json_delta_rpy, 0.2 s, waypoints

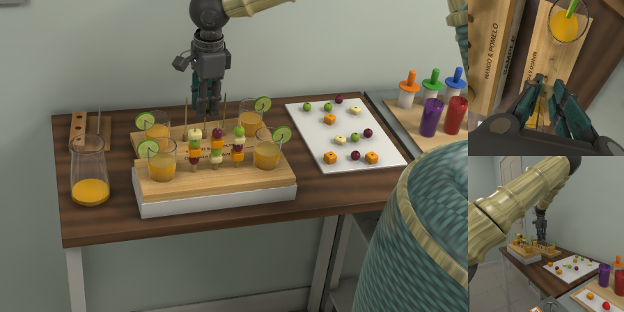R 770 -22 109, 0 0 -100, 96 -29 0, 22. Base. Camera -300 770 955, 62 -51 -59, -60 -80 7

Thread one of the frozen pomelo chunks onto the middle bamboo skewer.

{"arm": {"position": {"x": 0.2, "y": -0.1, "z": -34.8}, "rotation": {"roll": 0.0, "pitch": 0.1, "yaw": 0.1}, "grip": 0.14}, "base": {"forward": -0.1, "left": 0.0, "turn_left": 0.0}}
